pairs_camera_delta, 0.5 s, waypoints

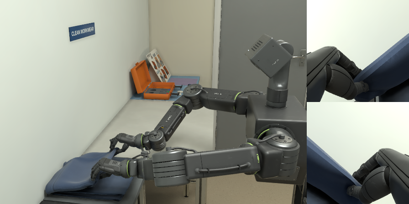R -175 207 1369, -69 64 34, -70 -71 -9, 3, tips 13 26 104, 18 42 105, 3 41 107, -11 40 103, -24 72 93. L -211 271 1174, -68 65 34, 71 70 9, 2, tips 14 -28 104, 18 -44 106, 3 -42 107, -11 -40 103, -23 -40 92. Base. Camera 706, -2 -95 -31

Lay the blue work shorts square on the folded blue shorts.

R: position x=+30 y=+19 z=+7 rotation rx=+0.4 ry=-0.6 rz=+1.6 grip=-3 thumb thumb_x=+5 thumb_y=+36 thumb_z=-19 index index_x=-4 index_y=-23 index_z=-13 middle middle_x=+1 middle_y=-14 middle_z=-9 ring ring_x=+0 ring_y=-1 ring_z=-1 little little_x=+0 little_y=+1 little_z=-1 | L: position x=+30 y=+19 z=+7 rotation rx=+0.6 ry=-0.4 rz=+1.3 grip=-2 thumb thumb_x=+5 thumb_y=-38 thumb_z=-22 index index_x=-3 index_y=+23 index_z=-12 middle middle_x=+2 middle_y=+14 middle_z=-8 ring ring_x=+1 ring_y=+1 ring_z=+0 little little_x=+0 little_y=+0 little_z=+0 | base forward=+0 left=+0 turn_left=+0.0
